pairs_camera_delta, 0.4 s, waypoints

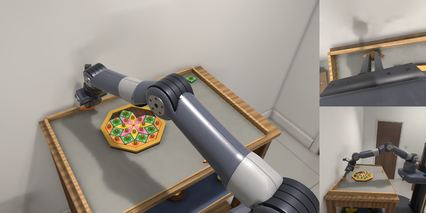R -284 -12 1139, -33 40 85, 77 -40 49, 12. Base. Camera 831, 4 -74 -67

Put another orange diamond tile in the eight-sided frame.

position x=+66 y=-1 z=-17 rotation rx=+0.8 ry=-11.3 rz=-10.4 grip=-4 | base forward=+0 left=+0 turn_left=+0.0
